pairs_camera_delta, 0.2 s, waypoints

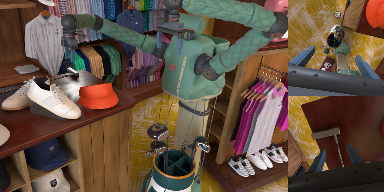R -434 -219 1466, -10 91 41, 67 37 -65, 57. L 110 -212 1120, -5 89 46, -67 -37 65, 110. Camera 1996, 5 -89 -46

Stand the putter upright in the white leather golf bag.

R: position x=-11 y=+9 z=-7 rotation rx=-0.8 ry=-0.6 rz=+1.2 | L: position x=+0 y=+0 z=+0 rotation rx=-0.1 ry=+0.0 rz=+0.0
